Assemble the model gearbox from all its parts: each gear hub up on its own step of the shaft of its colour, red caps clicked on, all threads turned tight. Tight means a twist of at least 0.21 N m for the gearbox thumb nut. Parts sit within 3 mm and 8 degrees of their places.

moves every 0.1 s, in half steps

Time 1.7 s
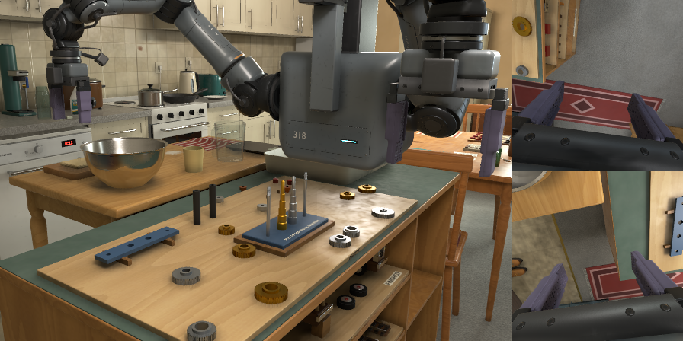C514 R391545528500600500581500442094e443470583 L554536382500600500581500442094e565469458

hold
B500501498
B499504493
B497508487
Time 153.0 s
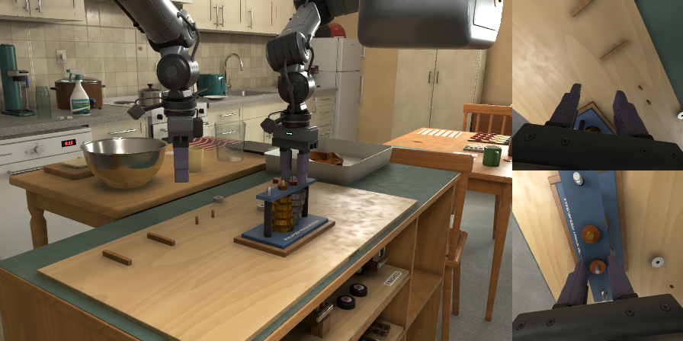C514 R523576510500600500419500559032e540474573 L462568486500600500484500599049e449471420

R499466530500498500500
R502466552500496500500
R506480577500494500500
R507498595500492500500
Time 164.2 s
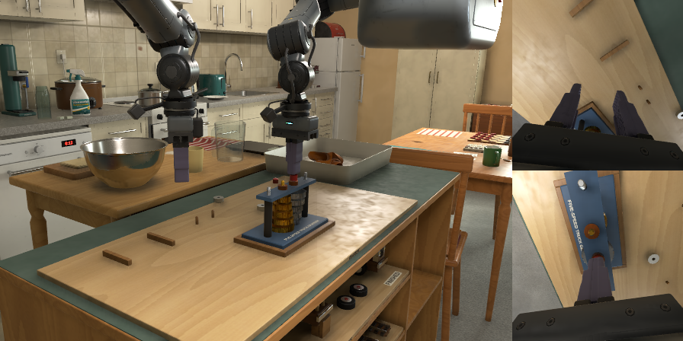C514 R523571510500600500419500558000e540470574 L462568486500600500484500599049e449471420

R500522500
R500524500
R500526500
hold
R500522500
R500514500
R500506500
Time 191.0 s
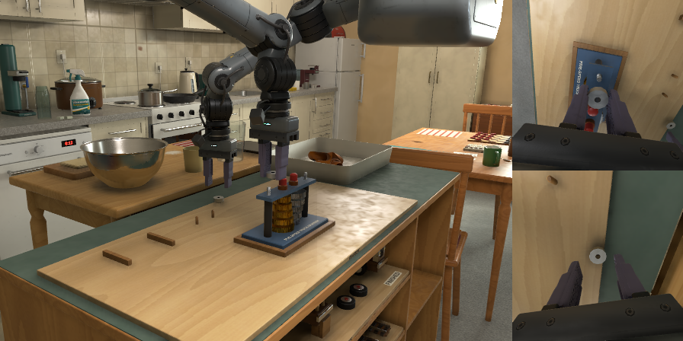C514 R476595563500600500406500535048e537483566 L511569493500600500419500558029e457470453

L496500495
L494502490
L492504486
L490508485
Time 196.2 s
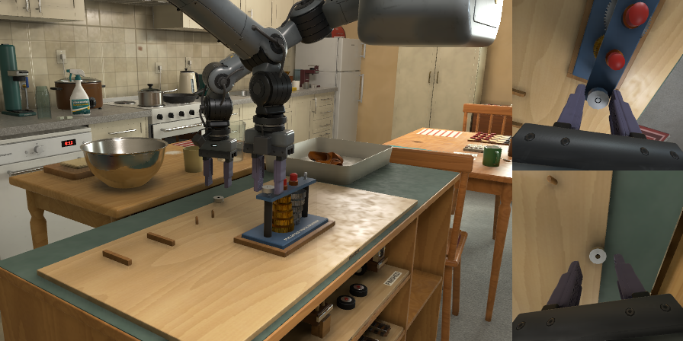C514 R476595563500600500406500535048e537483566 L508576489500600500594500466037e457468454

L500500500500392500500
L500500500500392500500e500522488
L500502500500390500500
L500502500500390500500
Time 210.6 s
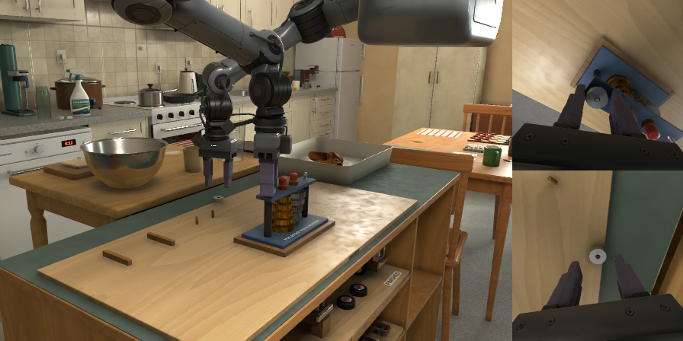C514 R476595563500600500406500535048e537483566 L508577489501600500510500599037e456479447

L500500500499392502500
L500500500499392502500e499508497
L503500499500390500500e499496502
L500500500500390500500
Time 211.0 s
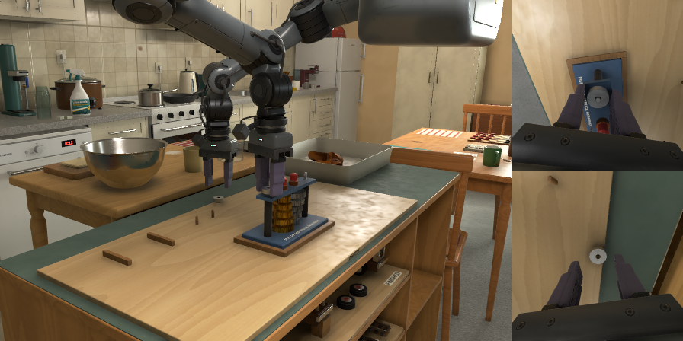C514 R476595563500600500406500535048e537483566 L508577489500600500433500575037e456479447

L500500500500392500500e501504498
L501500498500390500500e500492504
L499500502500390500500
L499500502500398500479e501512494
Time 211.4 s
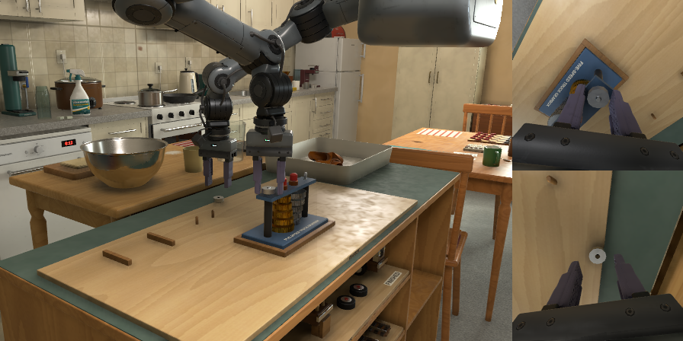C514 R476595563500600500406500535048e537483566 L508577489500600500400500501037e456480447

L501500498500436500500
L500500500500476500500
hold
hold
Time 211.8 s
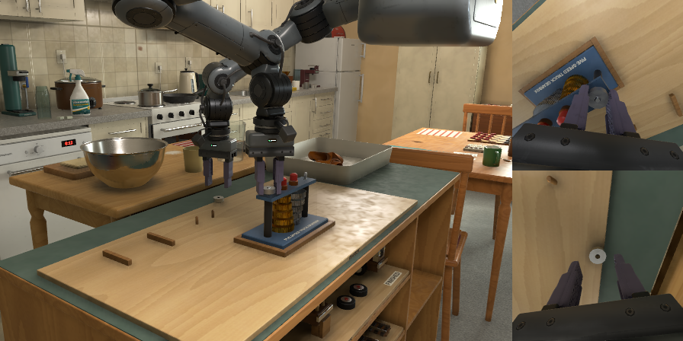C514 R476595563500600500406500535048e537483566 L508577489500600500402500481027e456481446

hold
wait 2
L502500501500542500500
L502500501500586500500
L502500501500600500500e499478513
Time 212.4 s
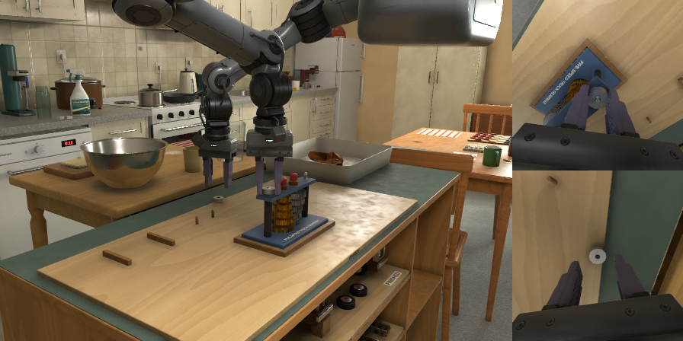C514 R476595563500600500406500535048e537483566 L508577489500600500401500513027e456480447

L502500501500602500500
L502500501500602500500
L502500501500602500500e499476513
L502500501500602500500
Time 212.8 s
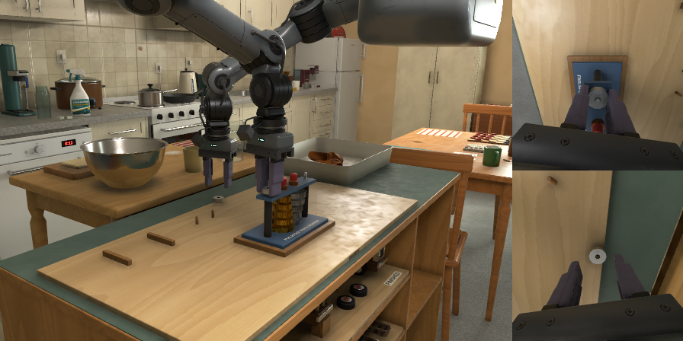C514 R476595563500600500406500535048e537483566 L508577489500600500439500579027e456475450

L502500501500602500500
L502500501498600499500e501476514
L502500501498602499500
L502500501500602500500e505472519
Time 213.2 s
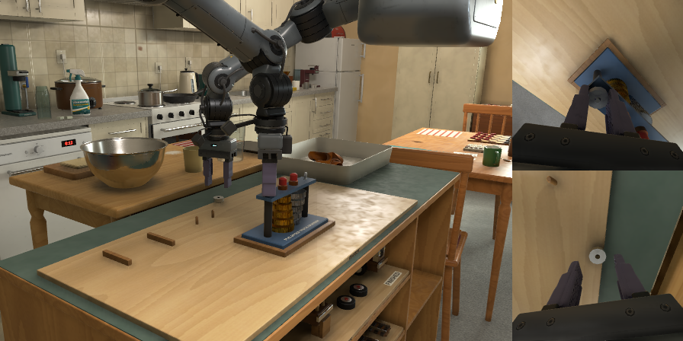C514 R476595563500600500406500535048e537483566 L508577489500600500502500600027e456470453

L502500501500600500500
L502500501500602500500
L502500501500602500500
L501500503500602500500e507472520
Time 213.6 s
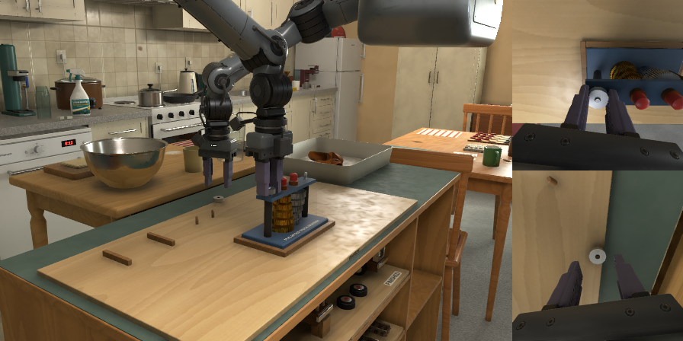C514 R476595563500600500406500535048e537483566 L508577489500600500578500562027e458465456

L501500503500602500500
L501500503500600500500e502494504
L502500501500600500500
L502500501500602500500e503492506
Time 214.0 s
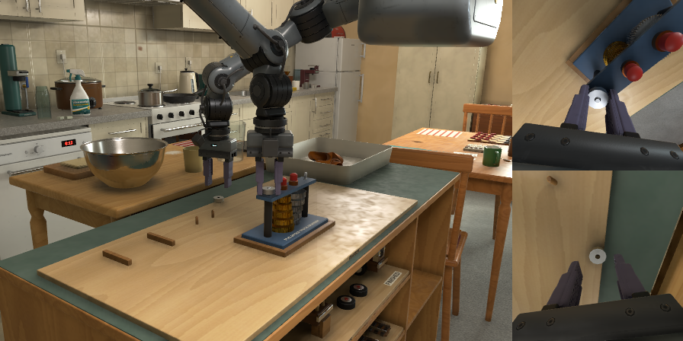C514 R476595563500600500406500535048e537483566 L508577489500600500600500500027e459461459

L502500501500602500500e498502499
L502500501498602499500
L502500501498602499500e497506498
L502500501500602500500
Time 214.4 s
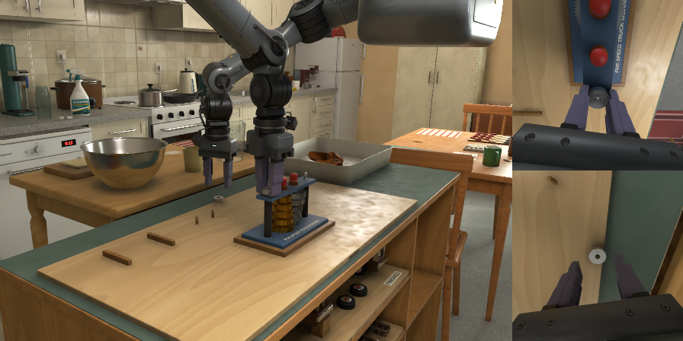C514 R476595563500600500406500535048e537483566 L508577489500600500571500429027e459461459

L502500501500600500500e501498503
L502500501500602500500e497504498
L502500501498602499500
L502500501498602499500
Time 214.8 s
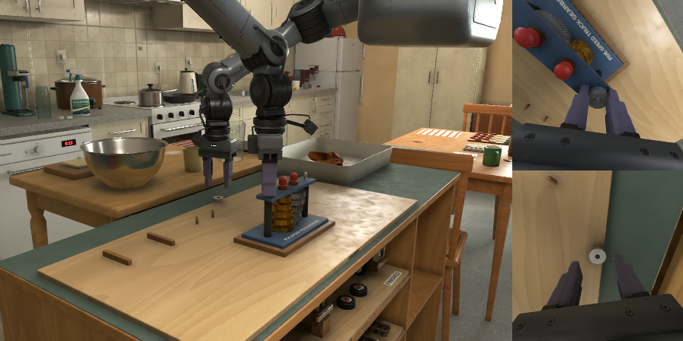C514 R476595563500600500406500535048e537483566 L508577489500600500491500400027e459461459

L502500501498594499510
L502500501500558500500
L502500501500520500500
hold
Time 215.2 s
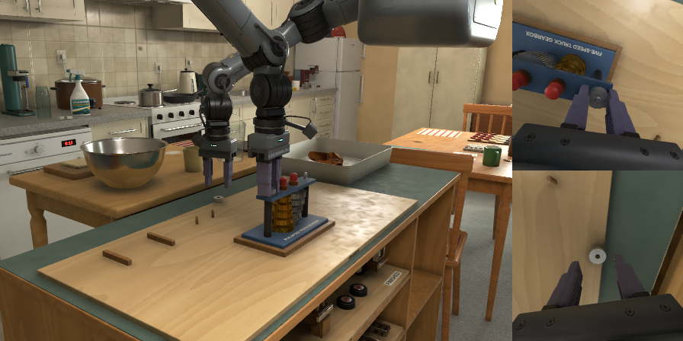C514 R476595563500600500406500535048e537483566 L508577489500600500448500414027e460458461

hold
hold
L500500500500492500500
L500500500500452500500
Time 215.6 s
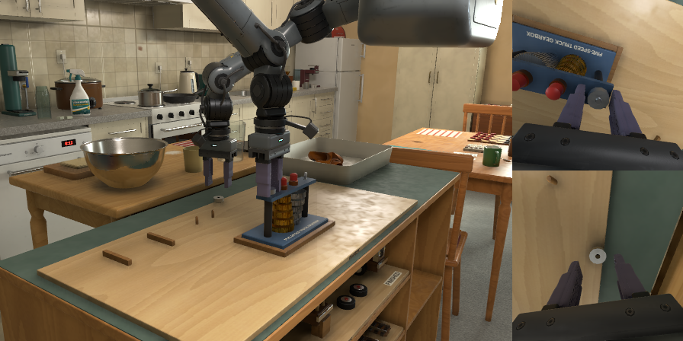C514 R476595563500600500406500535048e537483566 L508577489500600500450500413037e460458461

L500500500500412500500
L498500499500396500500
L500500500500392500500
L500500500500390500500
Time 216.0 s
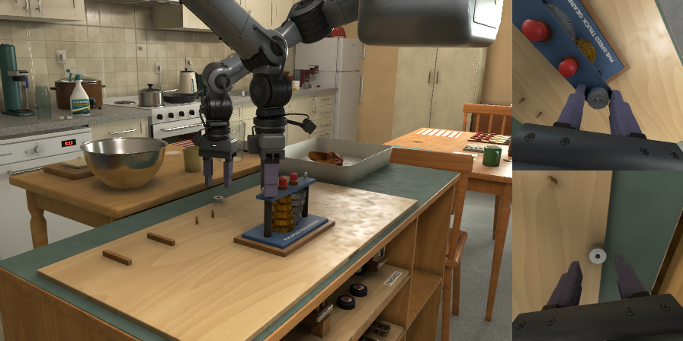C514 R476595563500600500406500535048e537483566 L508577489500600500522500402037e458464457

L500500500500390500500
L500500500500392500500e496522486
L500500500500392500500
L500500500500390500500
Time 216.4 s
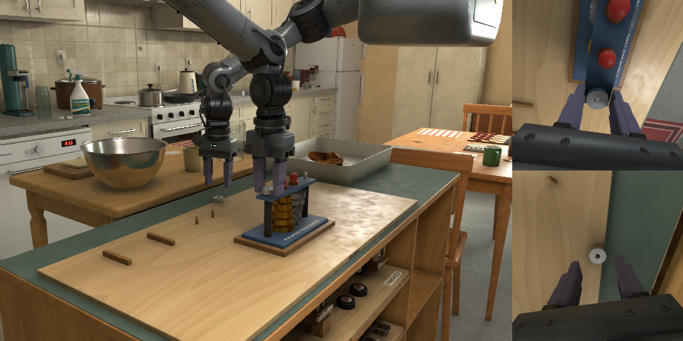C514 R476595563500600500406500535048e537483566 L508577489500600500587500451037e456469453

L500500500500390500500
L500500500500392500500
L500502500500392500500e500522488
L500502500499390502500
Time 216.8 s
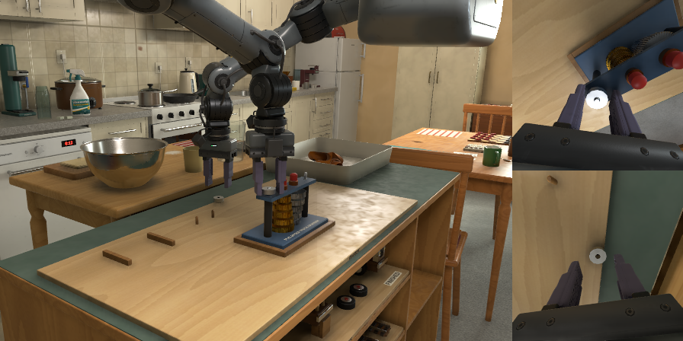C514 R476595563500600500406500535048e537483566 L508577489500600500595500532037e456475449

L500500500500390500500
L500500500500392500500
L500500500500392500500e501516491
L502500501500392500500e501500503
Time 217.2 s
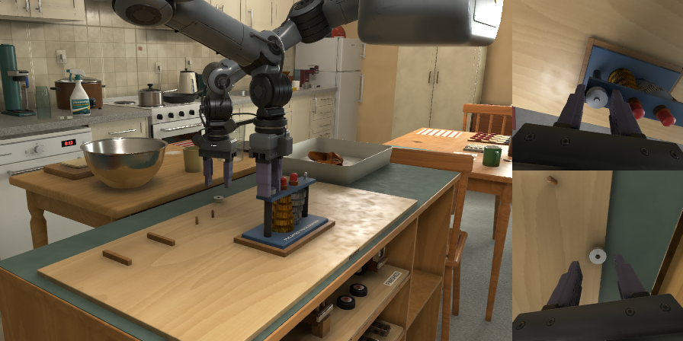C514 R476595563500600500406500535048e537483566 L508577489500600500549500587037e456480447

L498500499498392499500e502490508
L500500500500390500500
L500500500500390500500e501504498
L501500498500392500500e501494505
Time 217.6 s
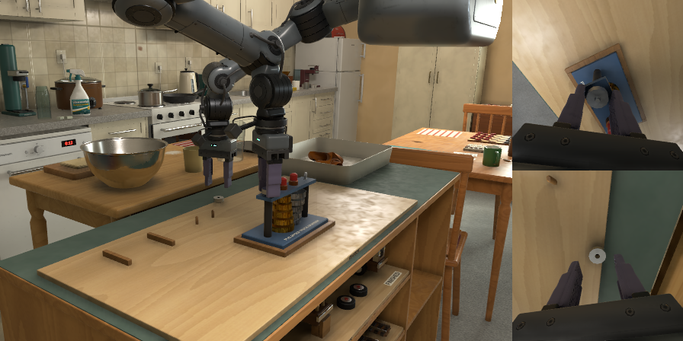C514 R476595563500600500406500535048e537483566 L508577489500600500459500591037e456480447

L499498502500392500500
L502500501500390500500e500502500
L501502498498390499500e501494505
L499500502500392500500
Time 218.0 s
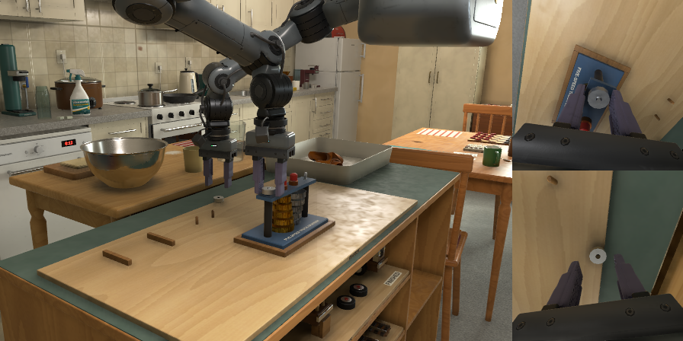C514 R476595563500600500406500535048e537483566 L508577489500600500405500530037e456479447

L500500500500398500479
L501500498500436500500
L500500500500476500500
hold
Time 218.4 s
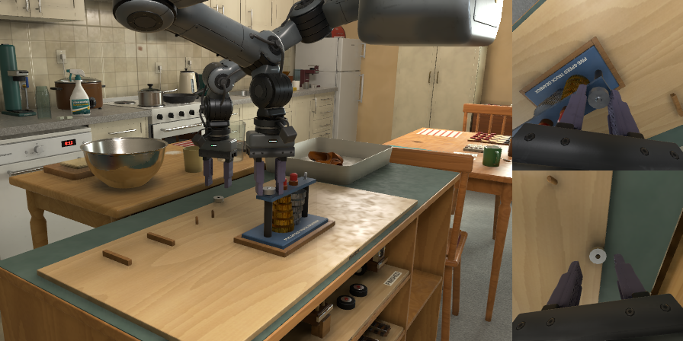C514 R476595563500600500406500535048e537483566 L508577489500600500402500481028e456482445

hold
hold
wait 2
L502500501500542500500e499486509
L502500501500586500500
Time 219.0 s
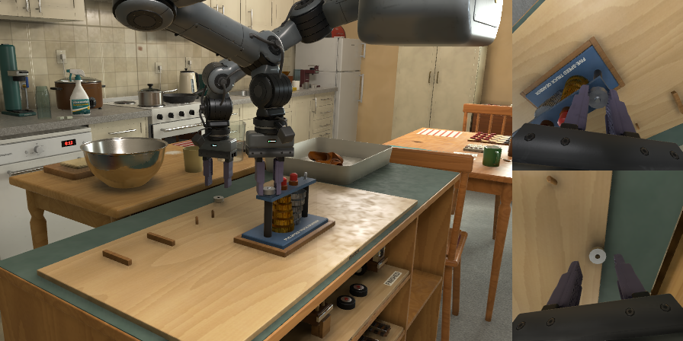C514 R476595563500600500406500535048e537483566 L508577489500600500400500494027e456481446

L502500501500600500500
L502500501500602500500e499478513
L502500501500602500500
L500500500500602500500
